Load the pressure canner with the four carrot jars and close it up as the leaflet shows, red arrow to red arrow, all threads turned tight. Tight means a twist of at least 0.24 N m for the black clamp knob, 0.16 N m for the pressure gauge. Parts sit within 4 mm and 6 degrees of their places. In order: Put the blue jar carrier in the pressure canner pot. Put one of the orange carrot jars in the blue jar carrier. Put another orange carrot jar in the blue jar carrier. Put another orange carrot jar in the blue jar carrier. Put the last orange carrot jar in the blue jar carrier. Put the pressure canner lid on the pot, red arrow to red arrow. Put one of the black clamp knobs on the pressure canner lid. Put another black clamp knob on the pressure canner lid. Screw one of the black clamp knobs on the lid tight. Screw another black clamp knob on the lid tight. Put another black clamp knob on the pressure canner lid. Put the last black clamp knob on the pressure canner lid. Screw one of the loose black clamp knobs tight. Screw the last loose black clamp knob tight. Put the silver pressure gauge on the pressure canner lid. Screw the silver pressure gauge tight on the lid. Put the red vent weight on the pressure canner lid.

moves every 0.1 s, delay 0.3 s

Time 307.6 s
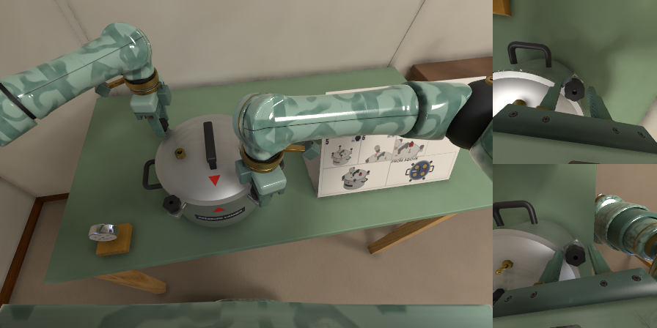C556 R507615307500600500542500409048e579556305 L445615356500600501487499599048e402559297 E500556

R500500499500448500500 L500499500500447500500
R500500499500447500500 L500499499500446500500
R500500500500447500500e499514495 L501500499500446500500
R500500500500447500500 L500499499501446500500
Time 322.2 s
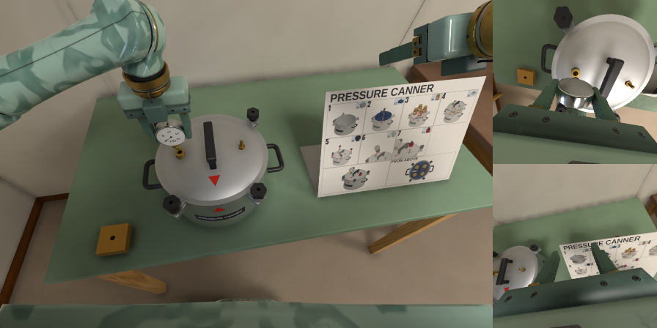C556 R568559345484568572597500522060e632542264 L461597331500600500599500515061e399555296 E500556

hold
hold
L500501500500501500500
L500502500
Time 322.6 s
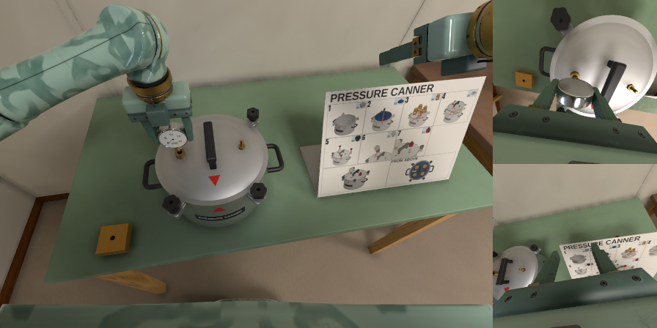C556 R568559345484568572597500522060e632542264 L461599332500600500599500514061e399557296 E500556

L500504500
L500505500
L500505499
L500505499
L500505500500500499500
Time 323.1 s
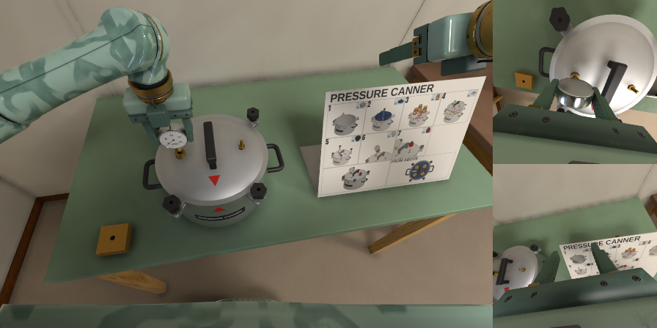C556 R568559345484568572597500522060e632542264 L461601332500600500599500513061e399558296 E500556

L500499500500500500500
hold
hold
hold
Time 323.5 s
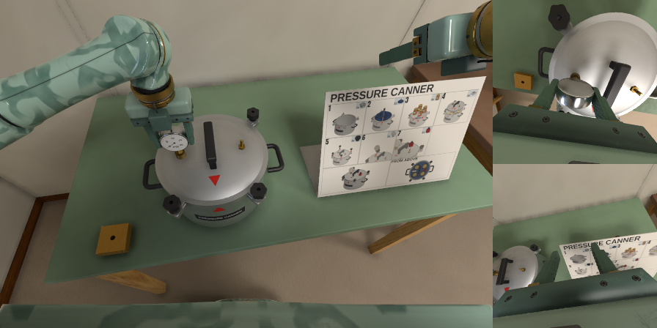C556 R568559345484568572597500522060e632542264 L461603332500600500599500513061e400560295 E500556

hold
hold
L500499500500503499504
L500499500500521499500
L500499500500541499500
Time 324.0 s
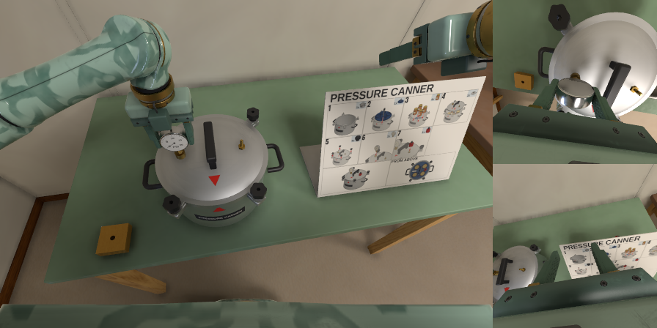C556 R568559345484568572597500522060e632542264 L461602332500600500599500513061e400559295 E500556

L500499500501551499500
L501499500501553499500
L501499500500552499500e507517497
L501499500500552499500
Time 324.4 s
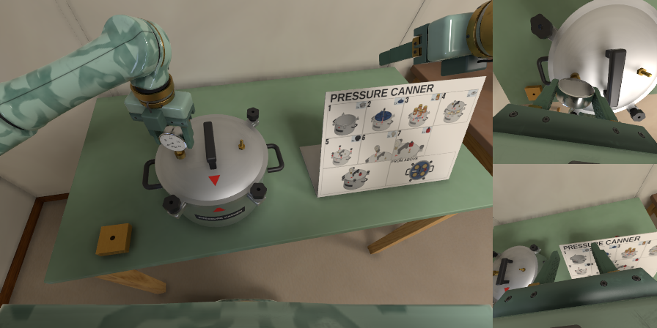C556 R568559345484568572597500522060e632542264 L461602332500600500596500473061e400561295 E500556

L501499500500552499500
L501499500500552499500
L501499500500552500500e509515497
L501499499500548500500
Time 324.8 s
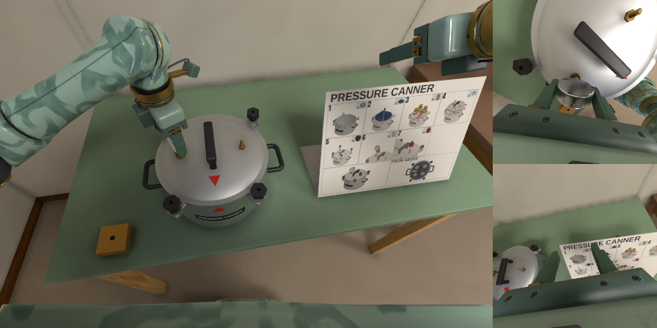C556 R568558345484568572597500522060e632542264 L461602332500600500550500413061e403568294 E500556

L501499499500531499500
hold
hold
L501499499500500500500
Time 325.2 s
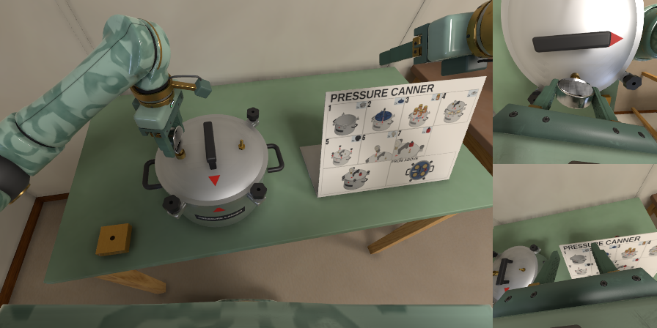C556 R568559345484568572597500522060e632542264 L461603332500600500480500402061e406573292 E500556

L501499499500500500517
hold
hold
hold
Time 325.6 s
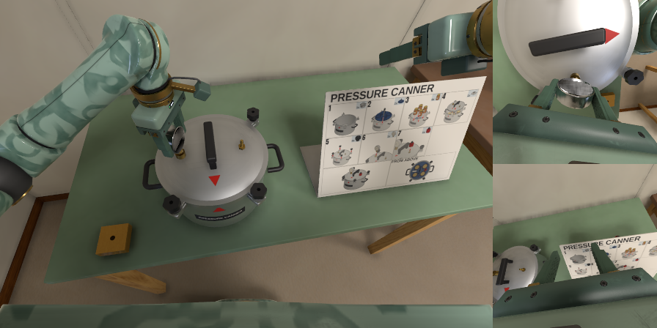C556 R568559345484568572597500522060e632542264 L461603332500600500476500403065e406574292 E500556

hold
L500500499
L500500498500496500500
L500500498500478500500
L500499499500459500500
L500500500500450500500e493487503
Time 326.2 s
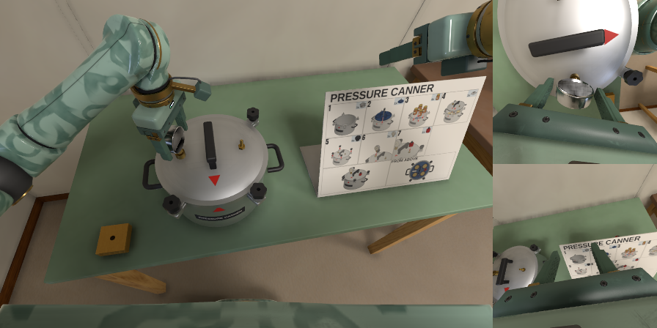C556 R568559345484568572597500522060e632542264 L461603332501600500477500403078e406574292 E500556

L500500500499448500500
L500499500499447500500
L500499499500448500500e494488502
L499499499500447500500
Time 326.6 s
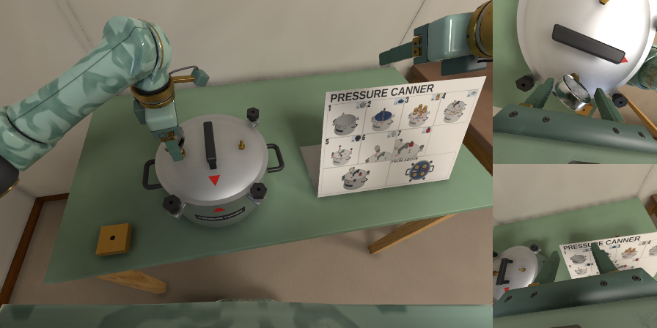C556 R568559345484568572597500522060e632542264 L461603332500600500536500407078e404570293 E500556

L500500499500447500500
L500499500500448500500
L500499500500447500500
L500499500500448500500e496490501
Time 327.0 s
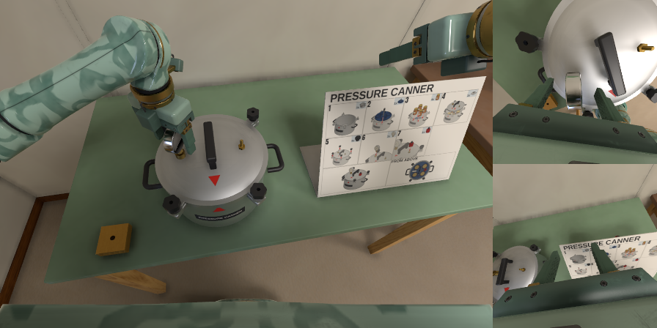C556 R568559345484568572597500522060e632542264 L461603332500600500591500460078e401564294 E500556

L500500499500448500500
L500500499500447500500
L500499500500448500500
L500499500500448500500
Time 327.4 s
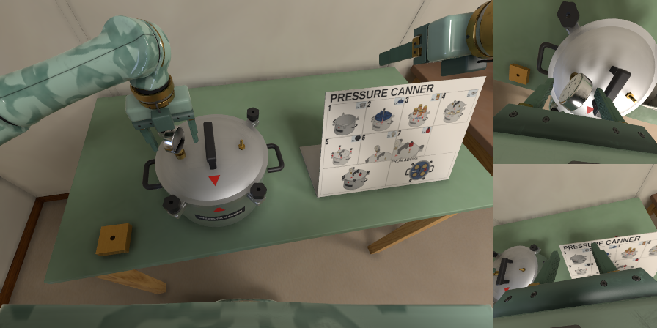C556 R568559345484568572597500522060e632542264 L461603332500600500593500536078e399558295 E500556

L500499499499448500500
L500499499499447499500
L500499500500447500500e498491501
L500500500500448500500
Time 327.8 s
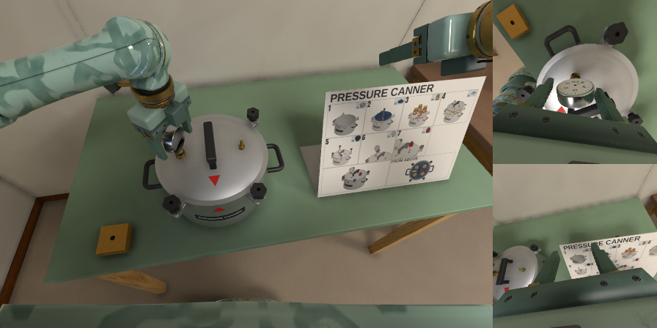C556 R568559345484568572597500522060e632542264 L461603332500600500541500591078e398553296 E500556

L500500499500448500500
L500499500500448500500
L500499500499448500500
L500499500499448500500
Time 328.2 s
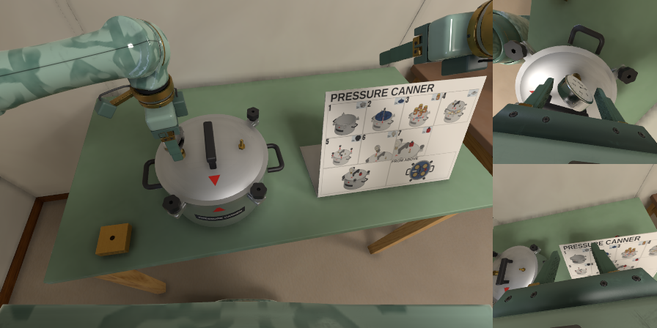C556 R568558345484568572597500522060e632542264 L461602332500600500464500593078e397548297 E500556

L500499499500448500500
L500499499500447500500
L500500499500448500500
L500500500500448500500e500492500
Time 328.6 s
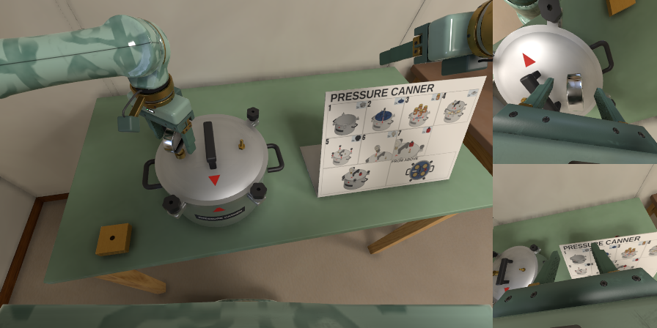C556 R568558345484568572597500522060e632542264 L461602332500600500408500540078e397542297 E500556

L500499500500448499500
L500499500500447499500
L500500499499447500500
L500499499499448500500
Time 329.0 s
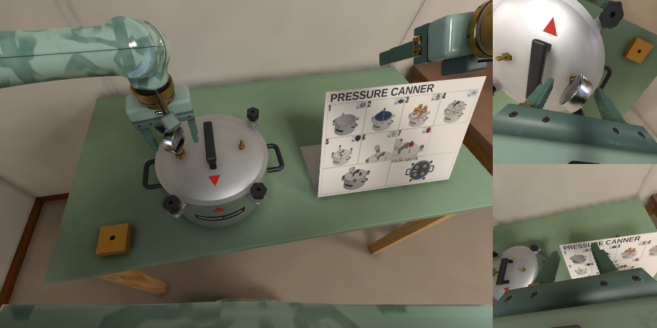C556 R568559345484568572597500522060e632542264 L461603332500600500407500464078e397538298 E500556

L500499499500451500500
L500500499500470500500
L500499500500489500500
hold
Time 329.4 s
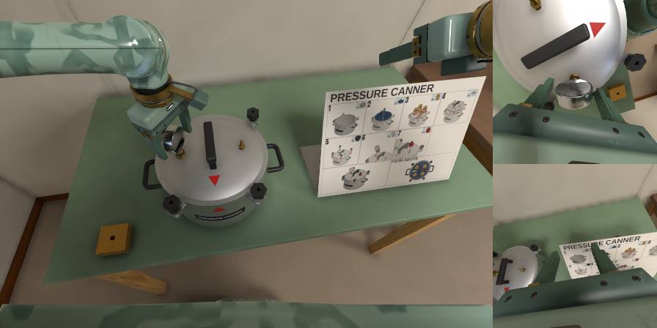C556 R568559345484568572597500522060e632542264 L461603332500600500459500409078e398533298 E500556

L500500500500500500478
hold
hold
hold
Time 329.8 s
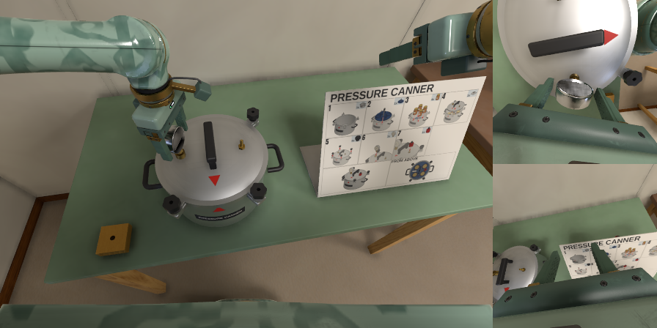C556 R568559345484568572597500522060e632542264 L461603332500600500476500403076e399531298 E500556

L499500498500504500500
L499500498500522500494
L499500498500542500500
L499500499500551500500
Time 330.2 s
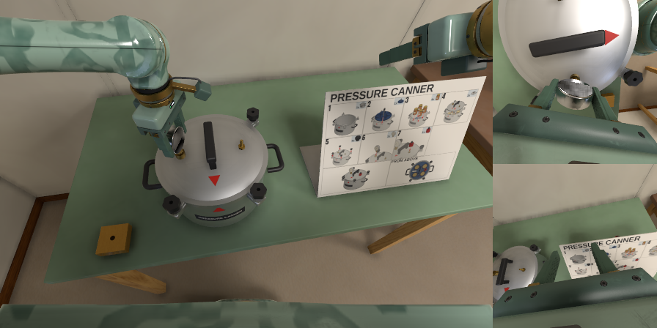C556 R568559345484568572597500522060e632542264 L461603332500600500476500403061e399531298 E500556

L500500499500552500500
L500499499501553500500
L500499499501552500500
L500499499500553500500
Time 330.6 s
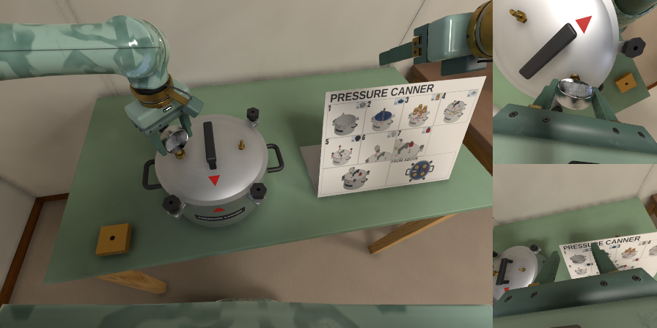C556 R568559345484568572597500522060e632542264 L461603332500600500425500434061e398534298 E500556

L500499499500553499500
L500499499500553499500e498516498
L501499499500553499500
L501499499500552499500
